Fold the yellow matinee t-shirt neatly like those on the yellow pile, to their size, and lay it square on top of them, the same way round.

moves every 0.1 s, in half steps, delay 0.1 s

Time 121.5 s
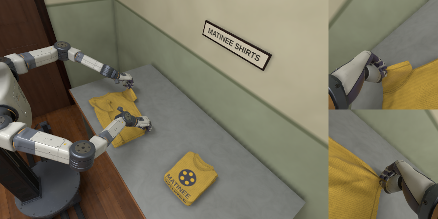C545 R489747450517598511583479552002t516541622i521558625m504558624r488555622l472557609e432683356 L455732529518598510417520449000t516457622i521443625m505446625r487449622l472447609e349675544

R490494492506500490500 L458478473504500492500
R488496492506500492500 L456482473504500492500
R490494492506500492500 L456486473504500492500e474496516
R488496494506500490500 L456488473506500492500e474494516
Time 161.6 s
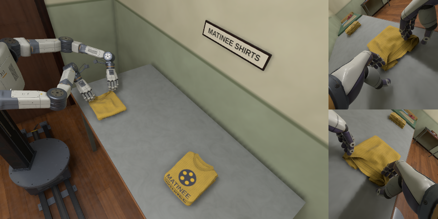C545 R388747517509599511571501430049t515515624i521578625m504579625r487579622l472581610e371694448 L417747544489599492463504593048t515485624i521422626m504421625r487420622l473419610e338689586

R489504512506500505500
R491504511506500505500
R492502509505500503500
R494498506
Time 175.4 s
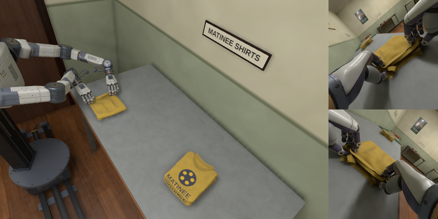C545 R391753511526595485569470434006t516540621i520559624m504562624r488559622l472561609e367690457 L421752532509592463467538586004t516459622i521440625m504440624r488442622l472441610e334702584

Li500506499
Lr500501500
Rt501505499i500496499m500499500l500499500
Lr500501500l500501500
Lt500493498
Rm500498500r500499500 Lm500503500r500501500
hold
Li499506498r500502500l500501500
Ri500495499 Lt500492497i499507498m500503499
Rr500499500l500499500
Rt501505498m500498500
Rt501506498 Ll500501500
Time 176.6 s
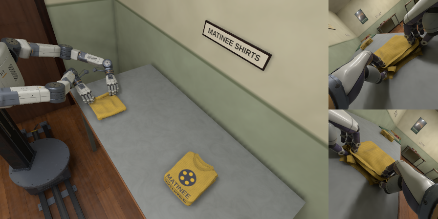C545 R391752511526595485569470434005t516540622i521559624m504561624r487558622l472559609e367690457 L421752532509592463467538587004t516459622i521441625m504441625r487444622l472443610e334702584

hold
R501500497m500498500 L502498499
R503492497503500501500r500499500e508486491 L503490497
R506482494503500503500e513478488 L505480494503500501500
R506472492505500503500m500497499l501499500e516474484 L506472492
R505466490505500503500i500495499e517474482 L507468489503500501500
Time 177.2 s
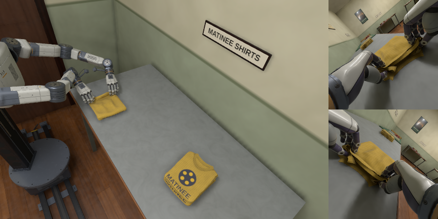C545 R391750510525596486569472433005t516540622i521559624m504561625r487557622l472559609e370686455 L421750531508593463467537587003t516459622i521441625m504441625r487445622l472443610e334700584

R505464490506500505500r500499500e518472478 L507466489503500501500
R508464491506500505500t501507498e517470480 L508464491503500503500
R508466491506500505500i499494498 L506466492
R506470492l500499500 L504470492503500501500
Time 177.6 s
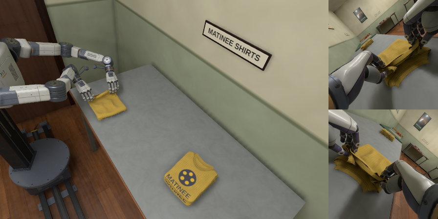C545 R393743508523597491570477432004t516540622i521558625m504560624r487556622l473558609e373681451 L423743529507594465467535588003t516459622i521441625m504441625r487445622l472443610e336697585

R506476492503500503500r500499500 L505476494
R503484497i500494498m500497499 L503484497503502501500
R502492499 L501492497
R500498500 L501498497500500500500
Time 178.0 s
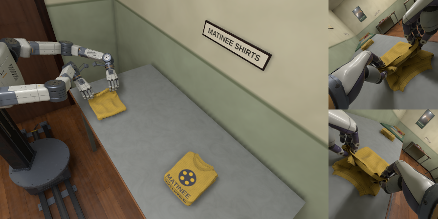C545 R393738507521597493570480432004t515540622i521558625m504559624r487555622l473557609e374679449 L423738528506594467467533588003t516459622i521441625m504441625r487445622l472443610e337695585

L500500500
hold
hold
hold
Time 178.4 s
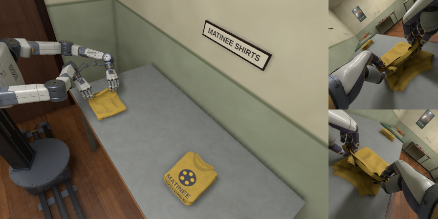C545 R393738507521597492570480432004t516540622i521558625m504559624r487555622l473557609e374679449 L423738528506594467467534588003t516459622i521441625m504441625r487445622l472443610e337695585

hold
R503490495e503484497 L503490495
R506478492e506470494 L507478489503500501500
R510470486499500498500e508466491 L510470484e515480495
R512468484497500499500e507468489 L511468482503500503500e517478493
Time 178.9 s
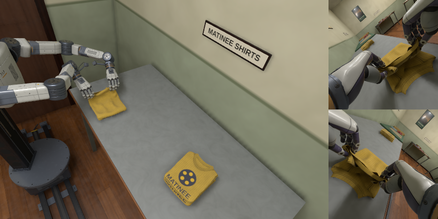C545 R394734506522597492570479432004t516540622i521558625m504559624r487555622l473557609e375674448 L425734526505594468467532589003t516459622i521441625m504441625r487445622l472443610e339693584

R513464481e508464485 L513464481503500503500e518472492
R513462481497500499500e507462483 L515462481503500503500e520474490
R514460479e507462481 L516460478505500503500e519474488
R516462476497500499500e506464479 L517460474505500503500e524476482
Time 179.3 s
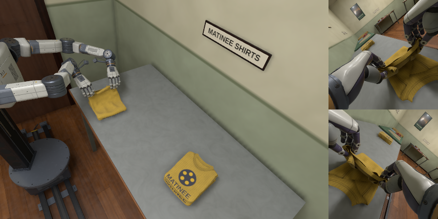C545 R397727502523597491570477432004t516540622i521558625m504559624r487555622l473557609e377666444 L427727522503595470466529589003t516459622i521441625m504441625r487445622l472443610e343687582

R519462473497500499500e507466477 L519460473505500503500
R521464473496500499500e505466477 L521462473503500503500
R520464471497502499500e506470473 L520464471503500501500
R519466469497500497500e506472471 L519468469
